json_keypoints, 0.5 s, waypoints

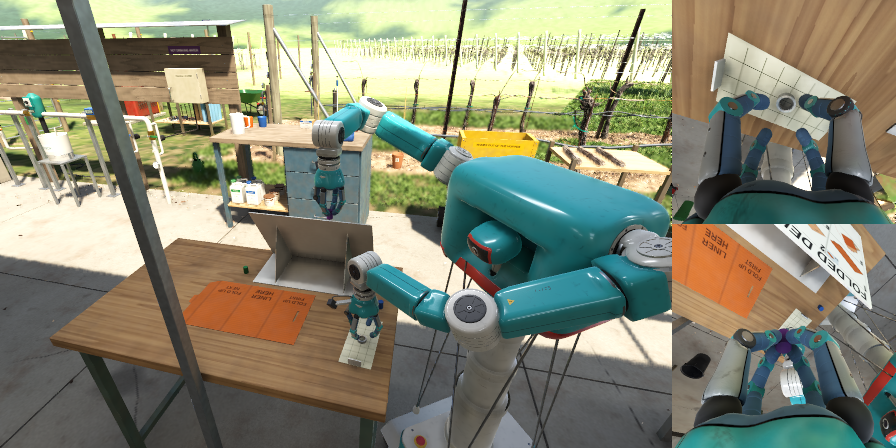R 437 -291 347, 0 0 -100, -70 71 0, 12, tips 0 -13 122, 12 0 123, 0 13 123, -14 0 123. L 407 -109 50, 0 1 -100, 56 -83 0, 47, tips 0 30 124, 30 0 123, 0 -30 123, -30 0 123. Base. Camera 713 516 762, -30 -83 -48, -94 35 -1
{"right": {"points": [437.0, -291.3, 466.7, 448.4, -302.4, 346.7, 425.6, -279.3, 346.8], "thumb": [0.0, -12.8, 122.5], "index": [12.1, 0.0, 122.8], "middle": [0.0, 13.0, 123.1], "ring": [-13.7, 0.0, 122.6]}, "left": {"points": [406.9, -109.3, 169.8, 425.8, -136.3, 49.7, 388.3, -81.0, 50.0], "thumb": [0.0, 30.5, 123.5], "index": [29.7, 0.0, 123.1], "middle": [0.0, -29.8, 123.2], "ring": [-29.9, 0.0, 123.2]}, "base": [0.0, 0.0, 0.000]}

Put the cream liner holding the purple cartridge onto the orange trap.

{"right": {"points": [436.6, -291.5, 466.3, 443.8, -298.3, 346.3, 429.4, -283.8, 346.3], "thumb": [0.0, -2.5, 117.0], "index": [-3.4, -0.5, 114.3], "middle": [0.0, -3.6, 113.7], "ring": [1.2, -1.0, 114.6]}, "left": {"points": [406.0, -110.6, 153.5, 425.0, -137.7, 33.4, 387.3, -82.2, 33.7], "thumb": [0.0, 31.1, 123.5], "index": [29.8, 0.0, 123.0], "middle": [0.0, -29.9, 123.2], "ring": [-30.3, 0.0, 123.2]}}
